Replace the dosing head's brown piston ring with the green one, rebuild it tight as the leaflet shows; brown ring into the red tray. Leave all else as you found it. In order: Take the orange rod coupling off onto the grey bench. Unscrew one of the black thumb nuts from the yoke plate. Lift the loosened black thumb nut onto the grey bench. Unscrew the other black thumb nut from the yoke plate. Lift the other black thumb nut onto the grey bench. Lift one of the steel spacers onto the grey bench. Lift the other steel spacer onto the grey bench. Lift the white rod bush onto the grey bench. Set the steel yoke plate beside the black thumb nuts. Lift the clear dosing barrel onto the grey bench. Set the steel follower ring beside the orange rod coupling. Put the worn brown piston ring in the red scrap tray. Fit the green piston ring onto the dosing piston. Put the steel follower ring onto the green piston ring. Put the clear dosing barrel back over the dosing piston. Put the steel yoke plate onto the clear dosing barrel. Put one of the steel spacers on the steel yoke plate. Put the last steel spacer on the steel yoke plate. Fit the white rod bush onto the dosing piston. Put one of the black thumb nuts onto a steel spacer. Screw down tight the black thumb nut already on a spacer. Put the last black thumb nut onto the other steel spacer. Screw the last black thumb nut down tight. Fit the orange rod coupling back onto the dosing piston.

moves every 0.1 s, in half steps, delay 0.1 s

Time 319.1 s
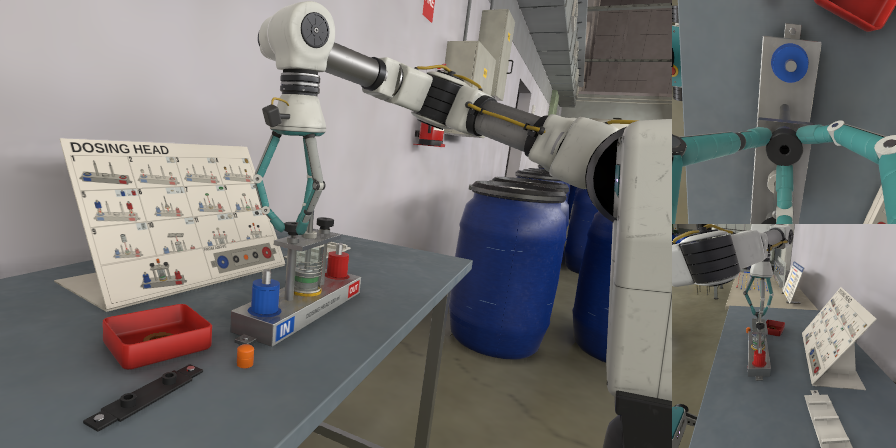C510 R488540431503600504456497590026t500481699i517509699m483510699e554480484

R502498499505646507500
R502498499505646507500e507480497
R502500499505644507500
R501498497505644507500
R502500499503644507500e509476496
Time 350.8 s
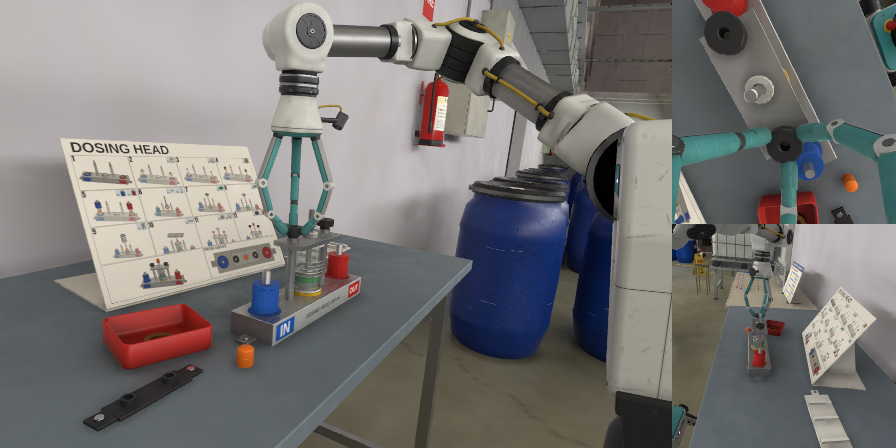C510 R488540431502600504501504400026t500481698i518508700m487513698e560458477

R502496499503530501500
R501498497500496500500i471495490m515479492
hold
hold
R501498497500494500500i471495489m515479492
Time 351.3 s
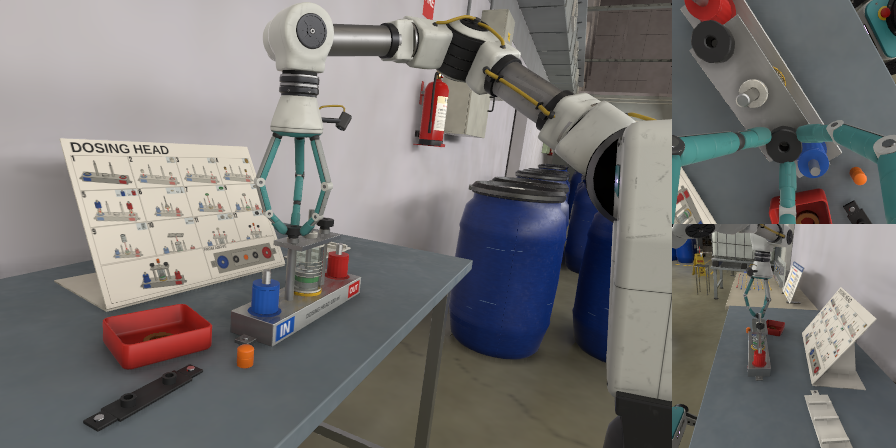C510 R488540431502600504498504400025t500481698i517509700m486512699e560458477

hold
Rt500510497i481495493m512487495
Rt500503499i494499499m504496499
R499498498500500500500t500499500i501500500m500501500
Rt500499500i501501500m499500500
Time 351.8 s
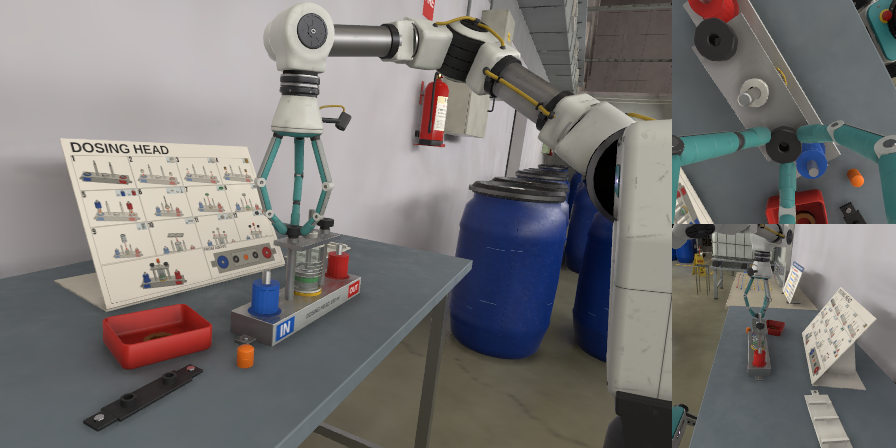C510 R488540431502600504500504400027t500480698i518509700m485513699e560458477

R501494497t500498500i501501500m498500500
R501480497498502501500t500498500i501502500m498500500
R500466489498498501500t500495500i504504500m495502500
R493458464498488501500m495501500
R485468430498474501500t500497501
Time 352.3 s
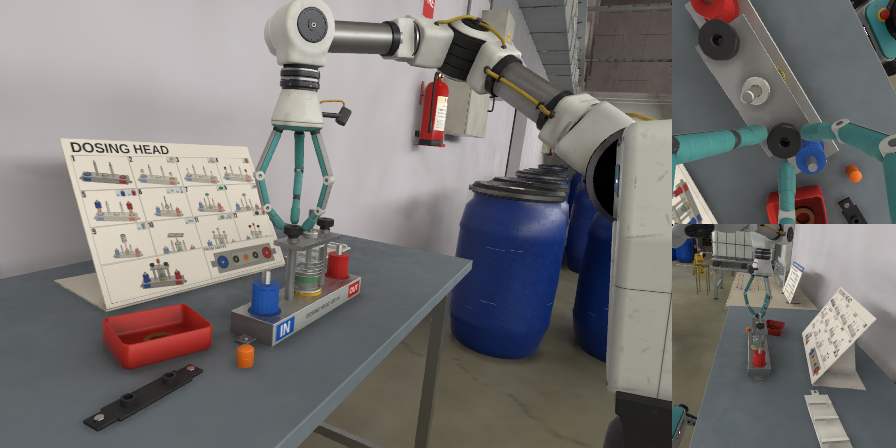C510 R488537430502600503500503400037t500475699i522512700m481514699e561457477

R473502394498458501500m497499501
R467540370498450501500
R465582367498448501500
R469604374498450501500e414552439
R471618384498454501500e419558440
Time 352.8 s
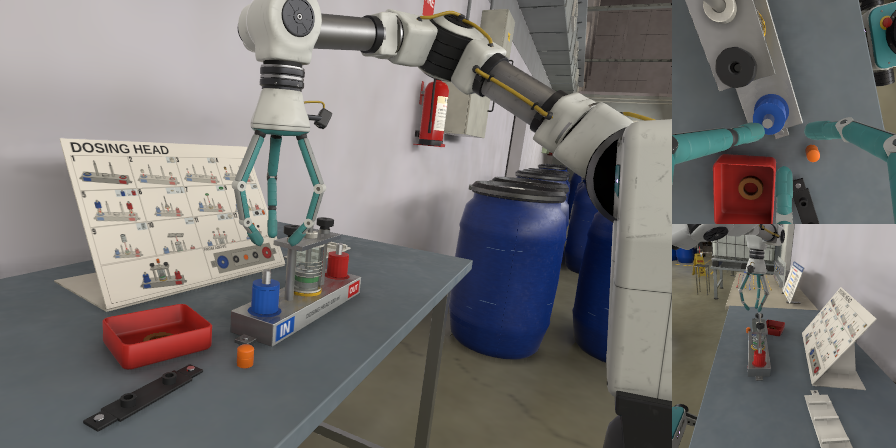C510 R482543410501600502528502404041t500473700i524514700m477514700e550459467

R476616395496458502500
R482604420496468502500
R490582448496480502500
R495550474
hold
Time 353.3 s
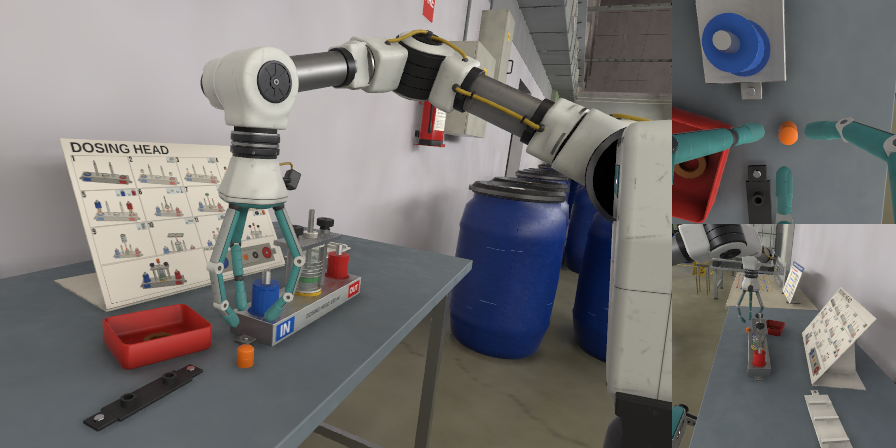C510 R478564393501600501550500413041t500473700i524514700m477514700e536470457

hold
R501500497
hold
R501500497500498500500
R501498497
R501502497i499499500m502499500
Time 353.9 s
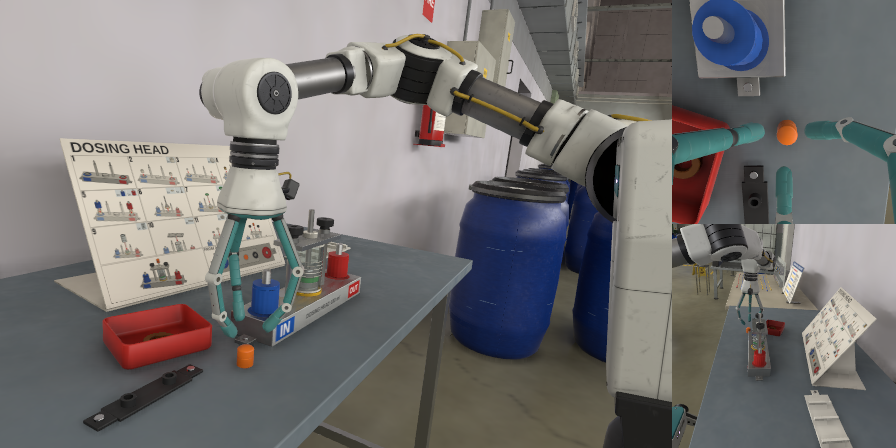C510 R478566392500600500551500414041t500473700i524514700m477514700e535472457

R502516495t500506499i493496498m508495498
R501534493500498500500t500502500i497499500m502499500
R503550492t500507499i492495498m508495498
R502556495t500498501i502501501m497502501
R503550497
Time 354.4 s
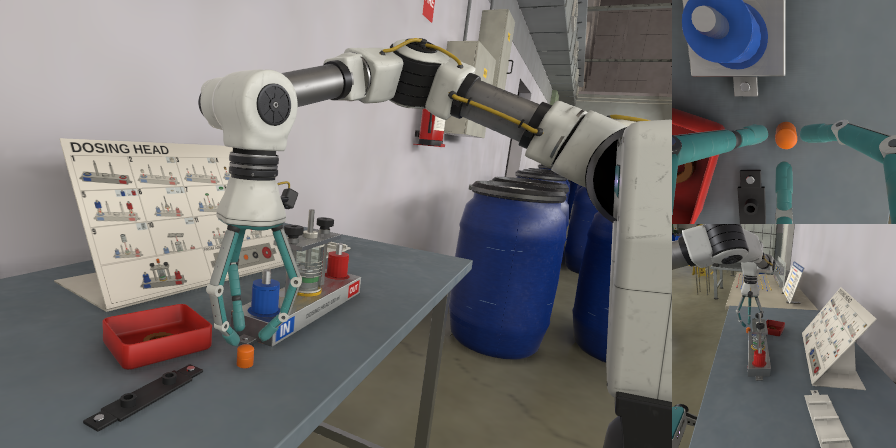C510 R478570391500600500552500415031t500478699i519511699m482511699e534474456

R501536497m495503501
R501520497t500499500
hold
hold
hold
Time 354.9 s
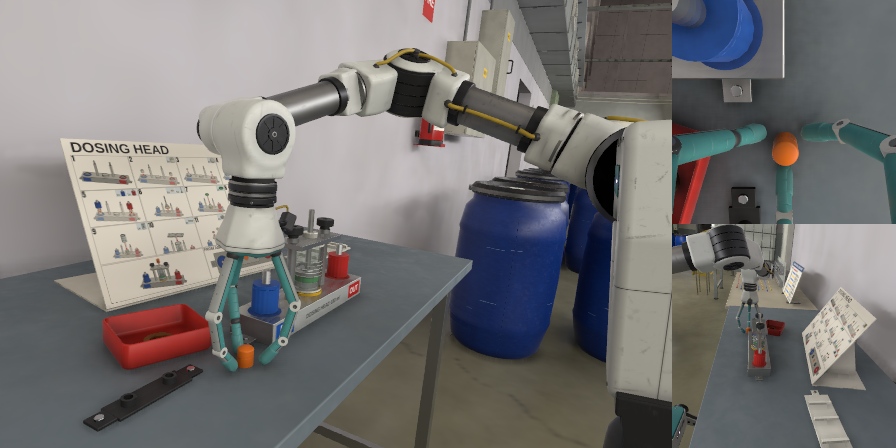C510 R478577391500600500552500415036t500475700i521512700m479512700e532478456

Rt500501500i499500500m501499500
Rt500506500i495497500m505497500
hold
Rt500506500i495497500m505497500
Rt500506500i495497500m505497500
Rt500506500i495497500m505497500
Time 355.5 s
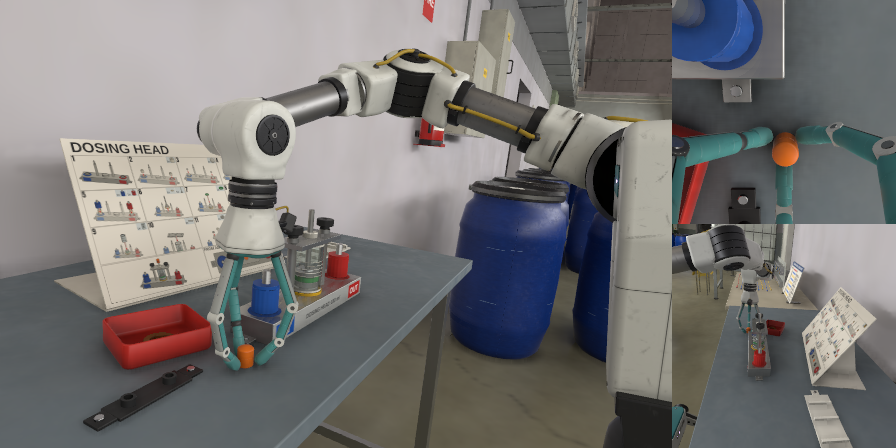C510 R478577391500600500552500415021t500484700i515509700m485509700e532478456

Rt500506500i495497500m505497500
Rt500505498i493496497m507496497
Rt500512495i484491493m516491493
Rt500518492i476486488m524486488
Rt500519492i475486488m525486488
R501484497
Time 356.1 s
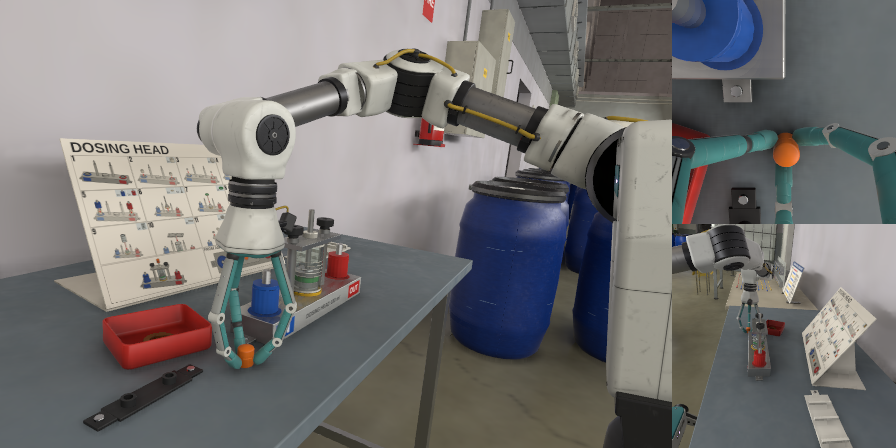C510 R478577391500600500552500415016t500488699i513507699m487507699e532478456

R502460499t500516494m525487489
R506428513501504502500i475486489
R513398536501512502500m525488489
R522380560500518500500
R527370580500524500500
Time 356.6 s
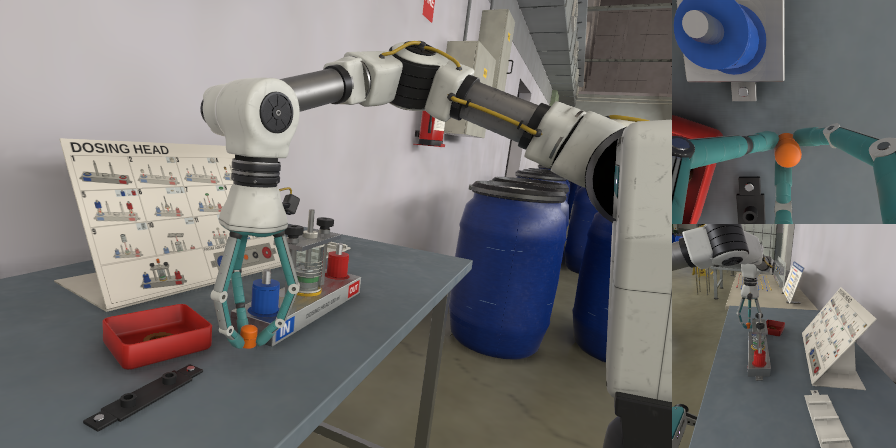C510 R479566394499600500549501413015t500488698i513508700m487507699e538470460

R530366587499526498500e578436558
R531366591502528499500
R531366591502528499500m526489489
R534370592502528499500
R534380603499532498500
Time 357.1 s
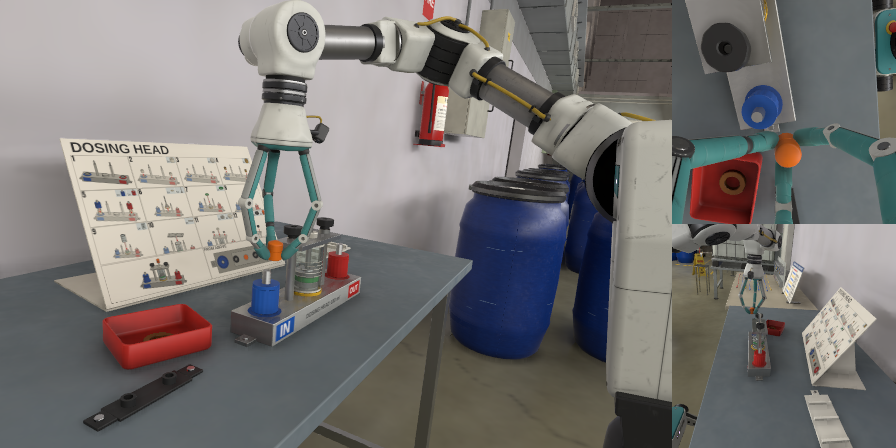C510 R484543411499600500535500406015t500488698i513508700m487507699e551460469

R538396617499534498500
R543428627499538498500
R545462631502540499500
R538502606502532499500
R522532565502520499500t500515495i474487488e538516536
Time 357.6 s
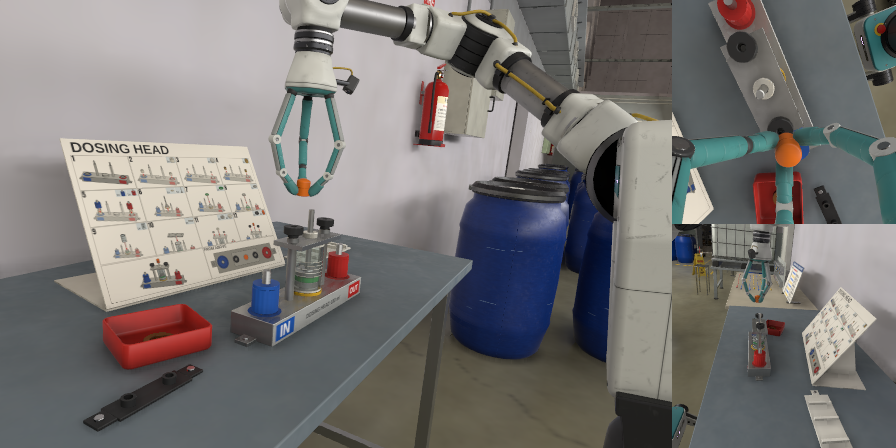C510 R492524437499600499509500400015t500488698i514508700m487508699e571455483

R509542526
hold
hold
hold
Ri473487488m526489489
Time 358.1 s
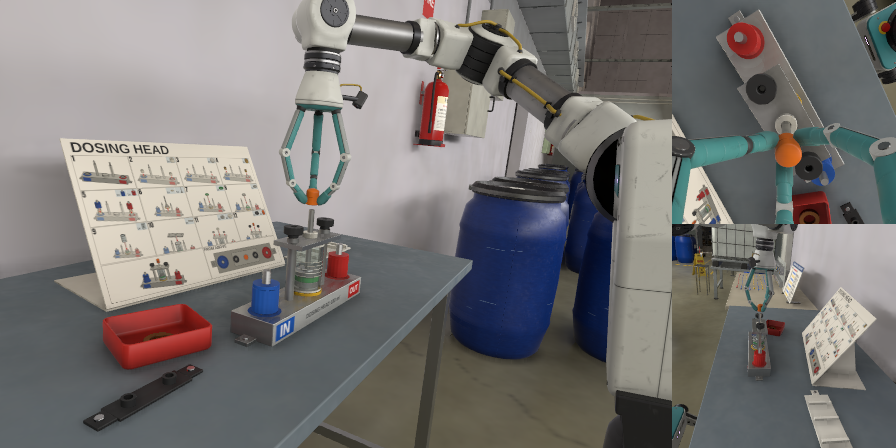C510 R494530443500600500503500400015t500488698i514508699m487508699e572457485

hold
R501500497
R502502499
R503504501
R503506501t500514495m527490489
R503508501
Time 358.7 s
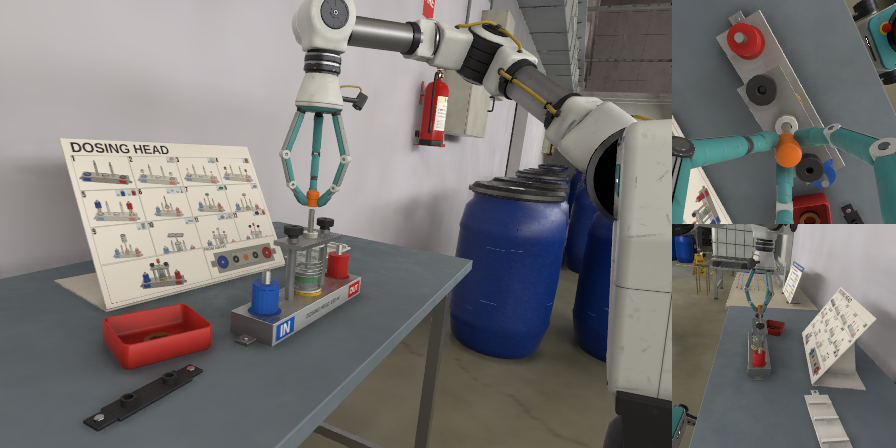C510 R494530443500600500503500400015t500488698i514508699m487508699e573457485

R502510499
R501512497
hold
hold
hold
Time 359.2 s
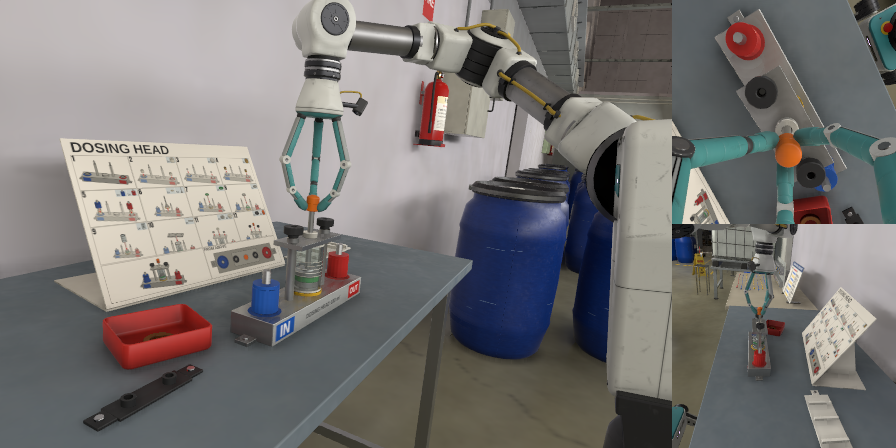C510 R494533443500600500503500400016t500489698i514508700m488508699e573458486

hold
Rt500519494i465483483m533486485
R502504499t500528488i455477474m543480476
R502508499t500529488i453476473m545479475
R501512497i453476472
R501514497i454477473m545479474
